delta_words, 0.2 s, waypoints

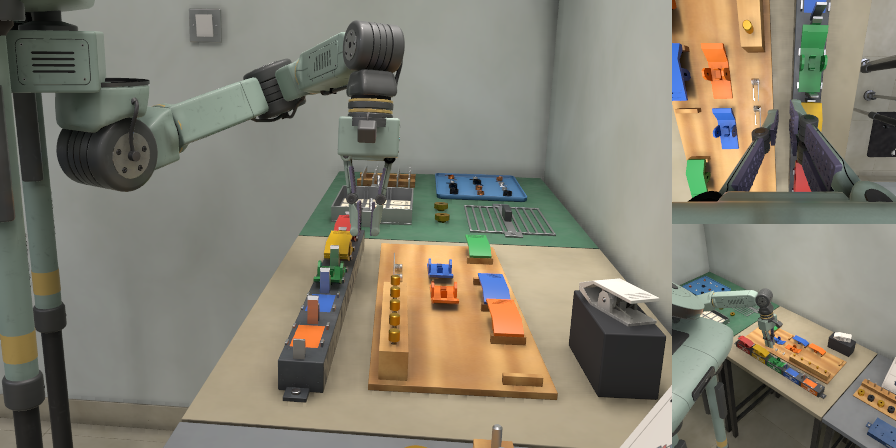R 46 256 1011, -3 99 -17, -99 -1 10, 14. Base. Camera 350, 0 25 97, 100 -1 0

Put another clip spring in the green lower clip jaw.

R right 27 down 13 away 39 tipnear 4 ccw 1 B500500500
